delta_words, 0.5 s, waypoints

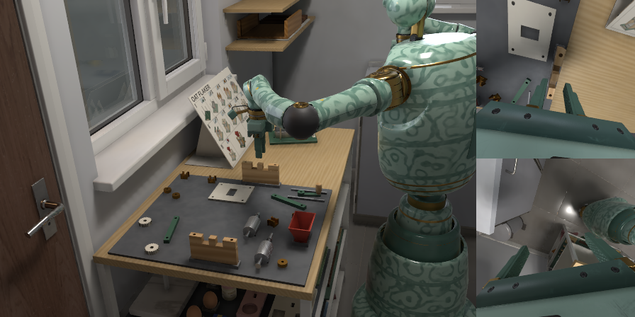R 670 563 2009, -1 100 0, 33 0 -94, 110. L 40 643 1408, 1 100 0, 30 -1 95, 32. Base. Camera 772, -2 43 90, 100 5 0

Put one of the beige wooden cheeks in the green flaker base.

R right 0 L left 1 down 64 near 2 tipaway 0 B500500500
